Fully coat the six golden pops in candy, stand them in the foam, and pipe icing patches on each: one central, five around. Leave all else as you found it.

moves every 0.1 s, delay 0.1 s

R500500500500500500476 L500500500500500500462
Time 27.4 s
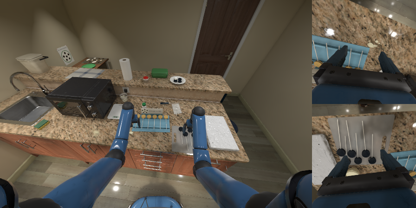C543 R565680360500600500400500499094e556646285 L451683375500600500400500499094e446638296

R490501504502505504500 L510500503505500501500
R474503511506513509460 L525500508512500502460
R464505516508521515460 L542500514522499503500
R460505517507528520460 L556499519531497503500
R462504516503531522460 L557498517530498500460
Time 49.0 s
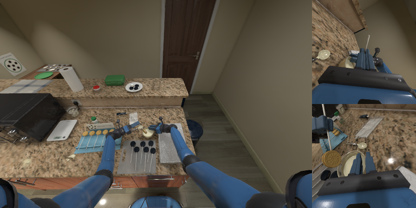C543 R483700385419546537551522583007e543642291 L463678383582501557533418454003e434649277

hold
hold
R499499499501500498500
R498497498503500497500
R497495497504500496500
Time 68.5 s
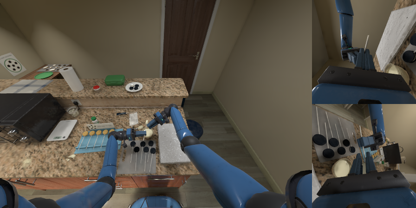C543 R484666363420543459450413506015e542627309 L480668352600499510502600499003e438652269

hold
R493503497
R485507494500499500500
R482509491
R484508492
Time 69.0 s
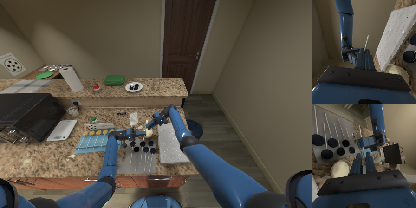C543 R479668361420543458450413506015e539628308 L480668352600499510501600499003e437652269

R491505495
R497501498
L501499500
R501499500500500500491
hold
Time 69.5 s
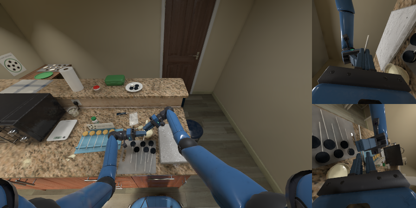C543 R476670359420543458450413506015e538629307 L480668352600499510501600499003e437652270

hold
hold
hold
hold
hold
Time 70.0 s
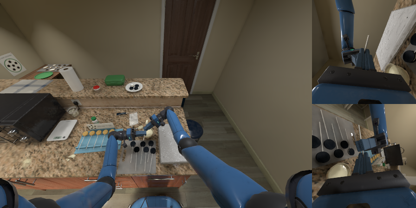C543 R476670359420543458450413506003e538629307 L481668352600499510502600499003e438652269

hold
hold
hold
hold
L500500500500500500512
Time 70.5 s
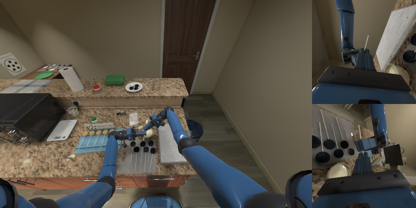C543 R476670359420543458450413506003e538629307 L480668352600499510502600499003e438652269

hold
hold
hold
hold
hold
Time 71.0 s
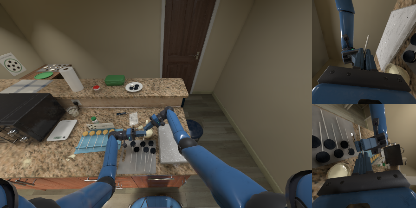C543 R476670359420543458450413506003e538629307 L480668352600499510502600500015e437652270

L498500499
L487500499501497501500
L474503499503494505500
L462509500505493516500
R501500500501500500500 L454516501506492527500
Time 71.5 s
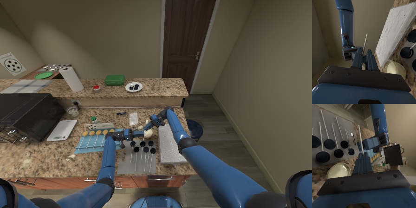C543 R476670359420543458450413506003e538629307 L474669352599502514498600502015e436652267

R511500503507503501500 L453521503506492533500
R524501506513506501500 L456522504505493536485
R532502508519507499500 L458522504503494538500
R535502510523508496500 L459522503500494538500
R537502512525511493500 L458522503499494538500
